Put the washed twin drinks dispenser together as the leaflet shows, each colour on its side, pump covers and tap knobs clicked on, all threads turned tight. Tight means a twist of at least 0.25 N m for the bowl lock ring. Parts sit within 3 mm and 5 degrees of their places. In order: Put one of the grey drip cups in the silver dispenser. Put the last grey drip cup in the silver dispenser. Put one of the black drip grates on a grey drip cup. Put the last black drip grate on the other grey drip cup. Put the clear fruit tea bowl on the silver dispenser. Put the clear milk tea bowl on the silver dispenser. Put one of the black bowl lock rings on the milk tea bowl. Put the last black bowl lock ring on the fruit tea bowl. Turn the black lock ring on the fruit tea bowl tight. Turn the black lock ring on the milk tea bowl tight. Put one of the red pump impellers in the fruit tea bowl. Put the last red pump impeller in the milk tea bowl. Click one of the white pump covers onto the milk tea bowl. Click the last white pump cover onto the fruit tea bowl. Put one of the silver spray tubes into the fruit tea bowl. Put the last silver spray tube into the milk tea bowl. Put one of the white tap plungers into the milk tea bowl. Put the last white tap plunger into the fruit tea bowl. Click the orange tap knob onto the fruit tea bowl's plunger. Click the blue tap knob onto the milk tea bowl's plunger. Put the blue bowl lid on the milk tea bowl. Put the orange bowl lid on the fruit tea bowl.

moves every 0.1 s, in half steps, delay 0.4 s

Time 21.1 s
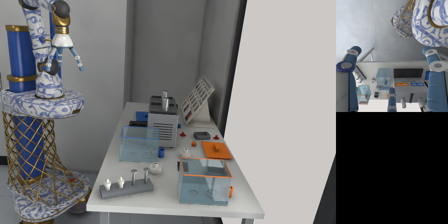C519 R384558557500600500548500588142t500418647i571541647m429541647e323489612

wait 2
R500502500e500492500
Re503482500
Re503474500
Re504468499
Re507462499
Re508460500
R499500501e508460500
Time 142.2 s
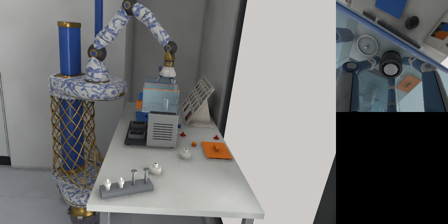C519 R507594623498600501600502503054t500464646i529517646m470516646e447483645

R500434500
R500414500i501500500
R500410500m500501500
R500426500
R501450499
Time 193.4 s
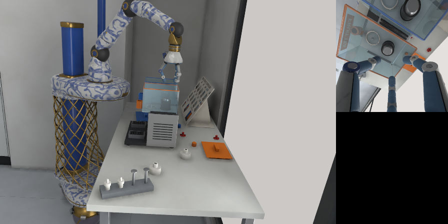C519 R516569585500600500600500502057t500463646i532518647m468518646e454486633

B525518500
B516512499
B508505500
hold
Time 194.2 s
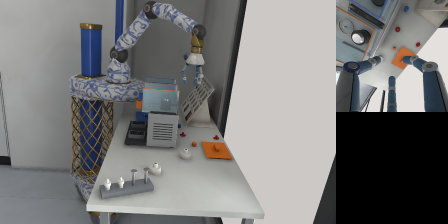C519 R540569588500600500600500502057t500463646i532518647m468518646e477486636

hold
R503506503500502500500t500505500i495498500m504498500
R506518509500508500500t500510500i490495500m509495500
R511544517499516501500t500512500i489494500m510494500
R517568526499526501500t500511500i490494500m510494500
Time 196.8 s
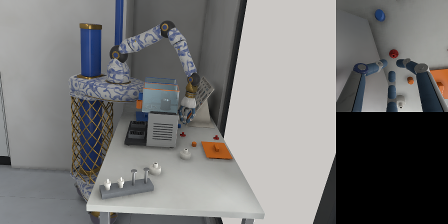C519 R538633612491600502577508436024t500479647i517510647m483510646e501509641

R500562497e521546493
R500550500
R499532499
R499518499
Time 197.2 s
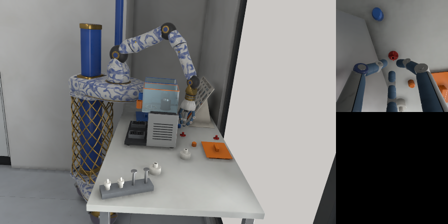C519 R538640612492600503576508435025t500479647i517510647m483510646e504516639

hold
hold
hold
hold
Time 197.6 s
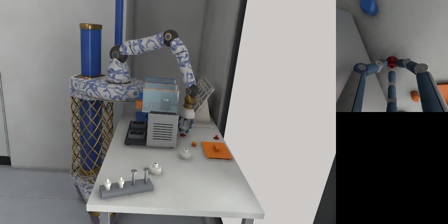C519 R538650612492600503576508435025t500479647i517510647m483510646e507522638

Rt500503500i498499500m501499501
R500500500t500505500i496498500m506496501
Rt500505500i496498500m504498500
Rt500505500i495498500m505497500
Rt500505500i495498500m504498500
Rt500502499i498499499m503499499
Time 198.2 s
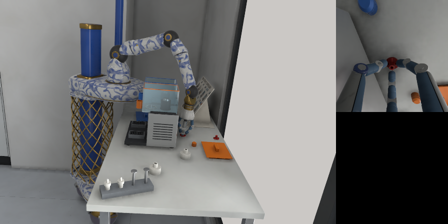C519 R538651612492600503576508435023t500481647i517509647m483510647e507522638

Rt500505497i494496496m507496496
Rt500509495i489493493m511494493
Rt500510495i487492492m513493492
Rt500508496i489493494m510495494
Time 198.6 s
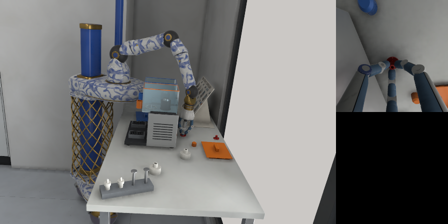C519 R538651612492600503576508435011t500487647i512508647m488506647e507522638

Rt500506497i492495495m507496496
hold
hold
R500496500
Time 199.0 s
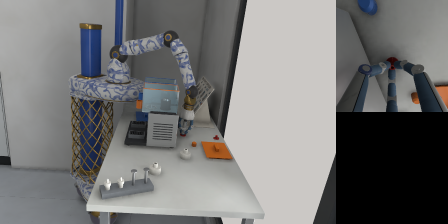C519 R538651612492600503576508435008t500488646i511507646m490505645e507522638

R500492500
R501482501
R503470500500498500500
R506448497500492500500
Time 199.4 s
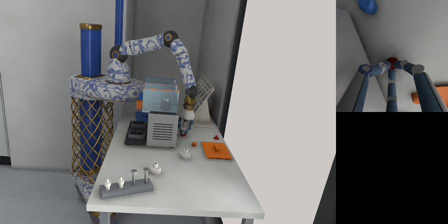C519 R538651612492600503576508435009t500488646i511507646m490506646e506521638

R511424495500486500500
R514402492500478500500
R514390489501470501500t500507497i490493495m509495496
R513382485501464501500t500508496i489493494m510495495
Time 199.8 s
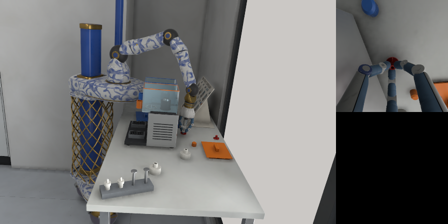C519 R539645612492600503577508437009t500488646i511507646m490506646e505516639

R512382483501458501500t500509495i488492493m512494493
R510382482500454500500
R507380479500452500500
R498380477501448501500t500509496i487492493m511494494
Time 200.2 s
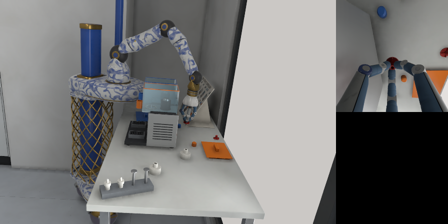C519 R542623610492600502588508452009t500488646i511507646m490506646e497503641

R492382474501446501500
R479386473501444501500
R465390470501442501500
R445406467501442501500
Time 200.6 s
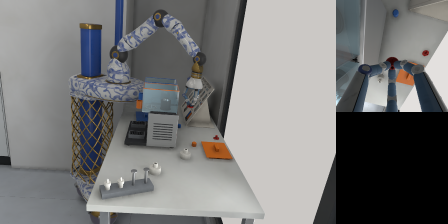C519 R543597605493600498599507485008t500488645i511507646m490505646e486491641

R428422466501440501500
R410446467501440501500
R397468468501440501500
R387488467501440501500
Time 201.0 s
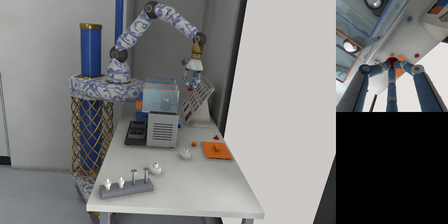C519 R537573599494600496596507528008t500488646i511507646m490506646e473481640

R385504467501442501500
R387516470501446501500
R397526474501452501500
R420540480501462501500
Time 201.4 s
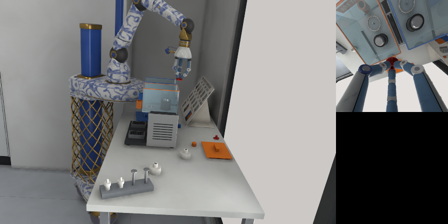C519 R517562591496600494574507567008t500488646i511507646m490505646e456473642

R446548488500474503500
R473544492499488501500
R489536497500496500500
R497522500t501507496i489493493m509495495
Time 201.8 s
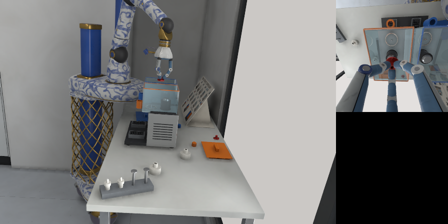C519 R494567585499600494543506590008t500488646i511507646m490505646e446470644

R500510500t501506497i491494495m507496496
R500504500499500501500
hold
hold
